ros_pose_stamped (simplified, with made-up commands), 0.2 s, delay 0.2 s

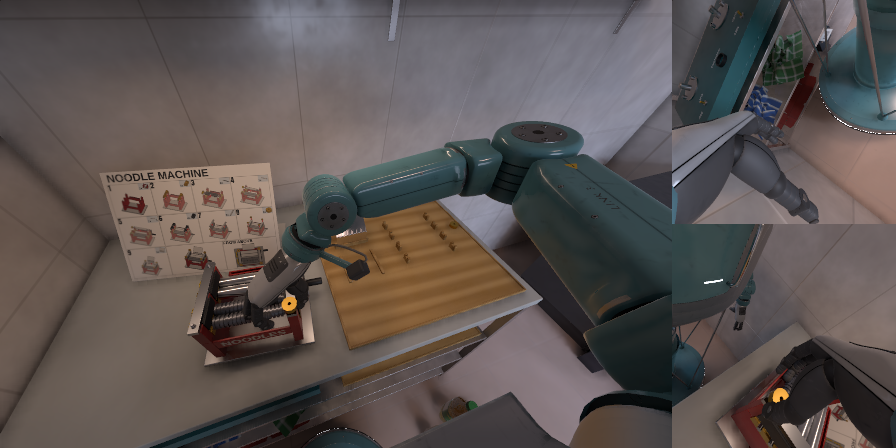R 353 11 971, 0 -1 -100, -18 98 -1, 44, tips 15 15 124, 24 74 125, 6 73 125. L 25 336 610, -38 27 -89, -88 21 44, 96, tips 15 12 123, 21 -106 124, 4 -106 125. Base. Head -17 43. Camera 150 -25 1360, 69 -22 -69, -30 -95 0
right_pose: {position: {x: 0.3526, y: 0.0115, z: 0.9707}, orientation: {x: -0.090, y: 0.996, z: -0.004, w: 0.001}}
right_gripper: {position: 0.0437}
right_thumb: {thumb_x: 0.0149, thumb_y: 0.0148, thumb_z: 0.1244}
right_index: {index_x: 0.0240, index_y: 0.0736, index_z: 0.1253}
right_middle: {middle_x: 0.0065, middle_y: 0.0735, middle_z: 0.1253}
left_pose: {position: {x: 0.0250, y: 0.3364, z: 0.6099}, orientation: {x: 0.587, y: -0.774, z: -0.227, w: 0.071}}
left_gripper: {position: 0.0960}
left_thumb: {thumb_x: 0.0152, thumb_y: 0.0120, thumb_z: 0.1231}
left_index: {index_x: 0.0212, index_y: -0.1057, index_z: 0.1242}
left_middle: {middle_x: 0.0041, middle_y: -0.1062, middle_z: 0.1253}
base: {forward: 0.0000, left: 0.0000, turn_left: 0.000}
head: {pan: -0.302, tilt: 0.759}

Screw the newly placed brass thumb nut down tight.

right_pose: {position: {x: 0.3493, y: 0.0403, z: 0.9716}, orientation: {x: -0.121, y: 0.993, z: -0.001, w: 0.003}}
right_gripper: {position: 0.0346}
right_thumb: {thumb_x: 0.0147, thumb_y: 0.0242, thumb_z: 0.1243}
right_index: {index_x: 0.0238, index_y: 0.0738, index_z: 0.1251}
right_middle: {middle_x: 0.0064, middle_y: 0.0729, middle_z: 0.1252}
left_pose: {position: {x: 0.0252, y: 0.3364, z: 0.6099}, orientation: {x: 0.587, y: -0.774, z: -0.227, w: 0.071}}
left_thumb: {thumb_x: 0.0151, thumb_y: 0.0120, thumb_z: 0.1231}
base: {forward: -0.0001, left: 0.0000, turn_left: 0.000}
